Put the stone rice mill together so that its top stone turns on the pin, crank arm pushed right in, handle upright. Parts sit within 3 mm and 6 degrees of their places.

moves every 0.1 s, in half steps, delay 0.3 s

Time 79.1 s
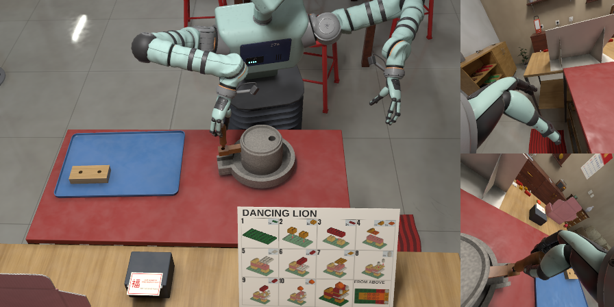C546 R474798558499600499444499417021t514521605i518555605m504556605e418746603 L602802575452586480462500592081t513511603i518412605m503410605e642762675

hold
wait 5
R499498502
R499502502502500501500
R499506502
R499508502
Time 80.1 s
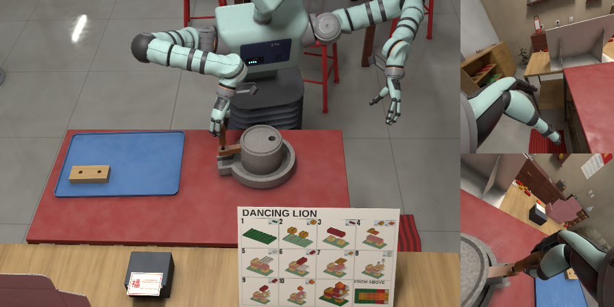C546 R474798558499600499444499417021t514521605i518555605m504556605e417746604 L602802575452586480462500592081t513511603i518412605m503410605e643762675

R499508502
R499508502t500506498
R499504502
R499500502
hold
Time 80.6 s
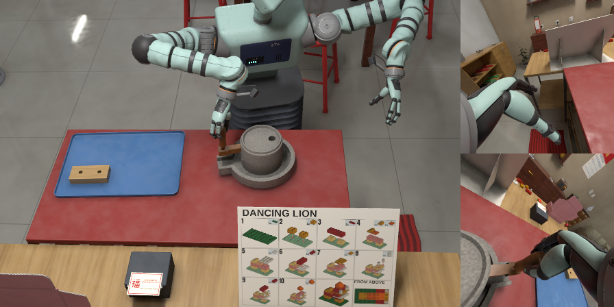C546 R474801558498600501444499417021t514521605i518555605m504556605e418747603 L602802575452586481462500592081t513511603i518412605m503410605e643762675

hold
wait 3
R497500503
R497504505
R497506505
R499506504
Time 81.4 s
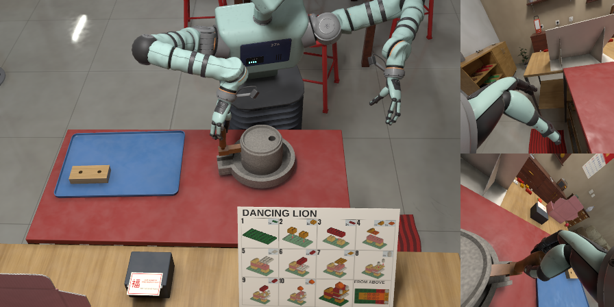C546 R474801558498600501444499417021t513521604i518555605m504556605e418747603 L602802575452586480462500592081t513511603i518412605m503410605e643762675

R499508504
R497508505
R497504503
hold
R499498502
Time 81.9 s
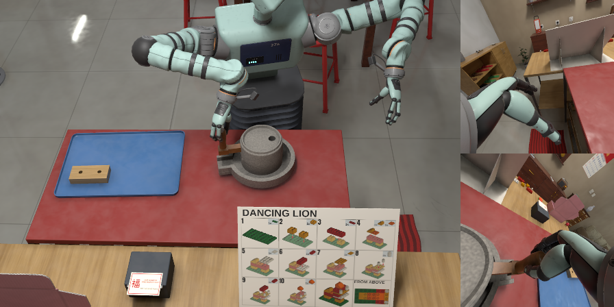C546 R474804559498600501444499417021t513521604i518555605m504556605e417748602 L602802575452586480462500592081t513511603i518412605m503410605e643762675

hold
hold
hold
Rt500505499
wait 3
R498496501
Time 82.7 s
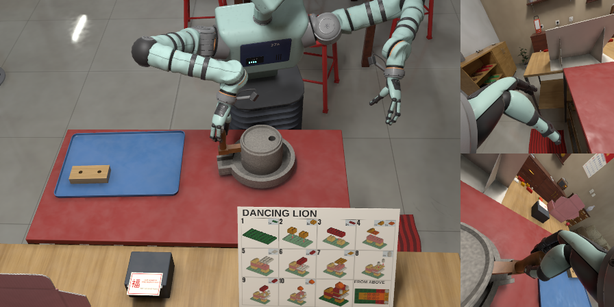C546 R474805559498600501444499417021t513521604i518555605m504556605e417749602 L602802575452586480462500592081t513511603i518412605m503410605e643762675

hold
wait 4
R498498501
R499498498
hold
hold
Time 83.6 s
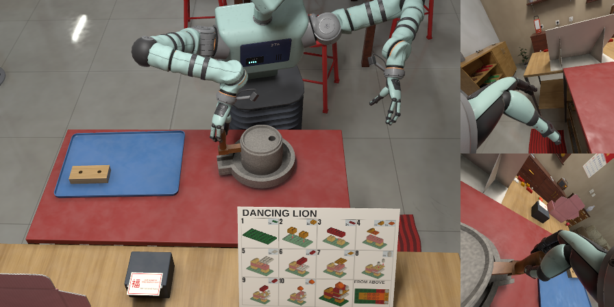C546 R474805559498600501444499417021t513521604i518555605m504556605e417749602 L602802575452586480462500592081t513511603i518412605m503410605e643762675

hold
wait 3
Rt500502500i500498500
Rt501500500i500499500m500499500
Rt500499500i500501500m500501500
Rt500499500i500502500m500502500
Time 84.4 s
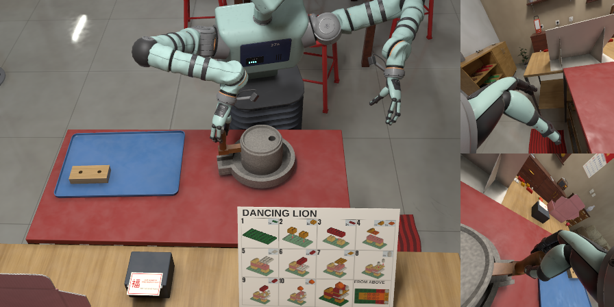C546 R474805558498600501444500417021t513521604i518555605m504556605e417749602 L602802575452586480462500592081t513511603i518412605m503410605e643762675

Rt500498500i500503500m500503500
Rt500497500i500503500m500504500
Rt500498500i500504500m500504500
hold
Ri499502500
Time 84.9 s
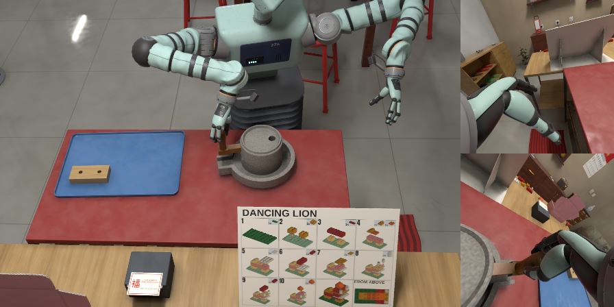C546 R474805558498600501444499417026t513519604i519557606m503558605e417749602 L602802575452586480462500592081t513511603i518412605m503410605e643762675

hold
R499486502t500495500i499505500m500505500
R499464502t500493500i500508500m500508500
R497440505t500493500m500507500
R494420508
R481420522
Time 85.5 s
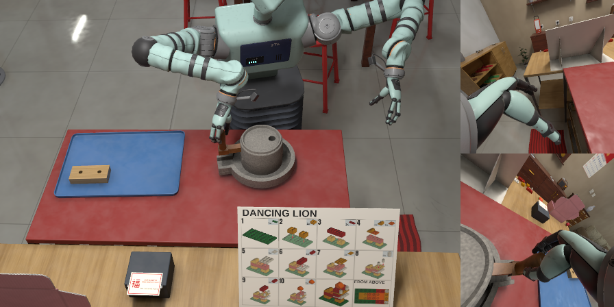C546 R474804558498600501444500417032t513517604i518561606m503562605e417748602 L602802575452586481462500592081t513511603i518412605m503410605e643762675

R458436546
R447456559501500502500
R449474557
R463486541
R484494519
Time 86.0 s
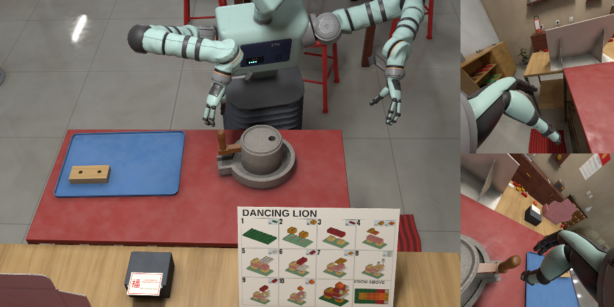C546 R469786563498600500444499417046t513510604i518568606m503569605e413741611 L602802575452586481462500592081t513511603i518412605m503410605e643762675

hold
hold
hold
hold
hold
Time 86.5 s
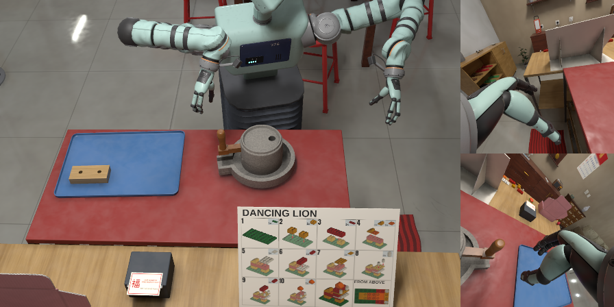C546 R462782572498600501444499417046t513510604i518568606m503569605e406741618 L602802575452586481462500592081t513511603i518412605m503410605e643762675

hold
hold
hold
hold
hold
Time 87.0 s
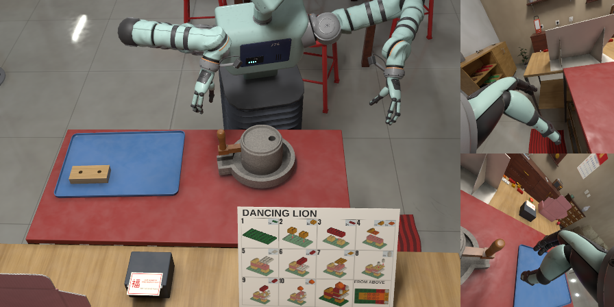C546 R462782572497600501444499417046t513510604i518568606m503569605e406741618 L602802575452586480462500592081t513511603i518412605m503410605e643762675

hold
hold
hold
hold
hold
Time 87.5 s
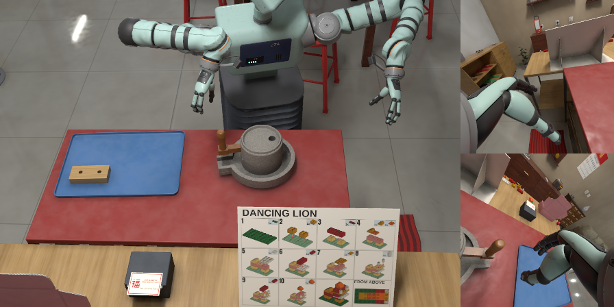C546 R462782572497600501444499417046t513510604i518568606m503569605e406741618 L602802575452586480462500592081t513511603i518412605m503410605e643762675

done
